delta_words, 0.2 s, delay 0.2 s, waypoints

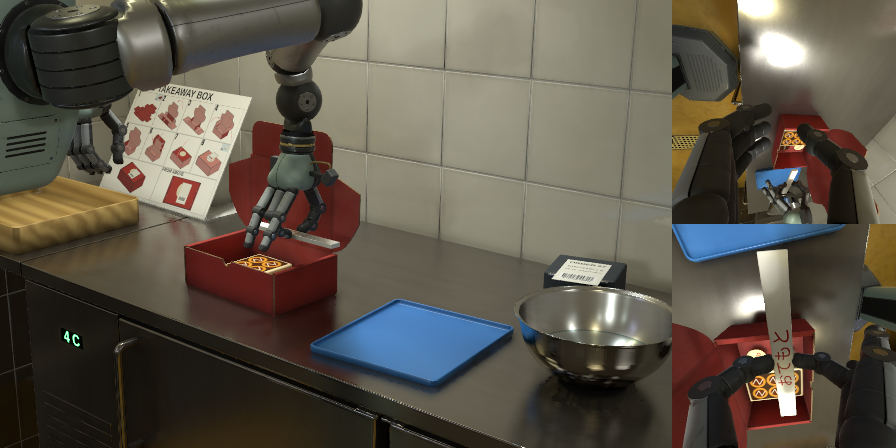R -70 501 1655, -4 100 -6, -68 -7 -73, 18, tips 0 -19 129, 23 92 138, 0 16 131, -23 82 143. L -420 408 1825, 28 96 4, 57 -20 80, 29, tips 0 24 145, 23 -22 147, 0 -23 146, -23 -23 146. Base. Camera 632, 0 28 96, 100 0 0

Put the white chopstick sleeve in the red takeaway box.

R left 60 down 10 away 60 tipaway 1 ccw 2 close 15t500504498i500501500m500494497r500500500 L right 0 tipaway 0 open 1t500500500i500500500m500500500r500500500 B500500500
